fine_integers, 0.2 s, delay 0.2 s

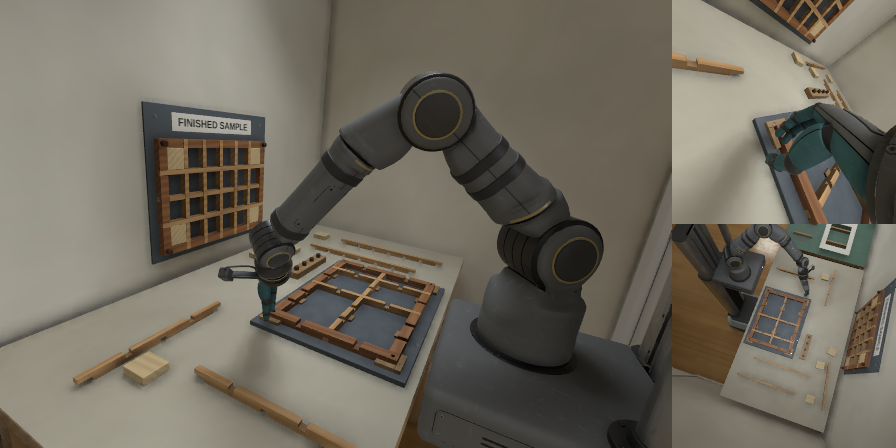R 518 38 864, 0 0 -100, 50 -87 0, 25, tips 13 21 104, 20 58 105, 6 58 105. Base. Camera 154 546 1236, 39 -88 -27, -90 -43 9
51774,3779,86368,-30337,-8043,-61,2484,1290,2061,10412,1976,5834,10522,556,5777,10549,0,0,0

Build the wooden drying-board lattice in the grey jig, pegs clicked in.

58818,7028,86393,-28527,-13100,-210,2448,1273,2041,10412,1974,5842,10520,554,5767,10553,-1,-2,0
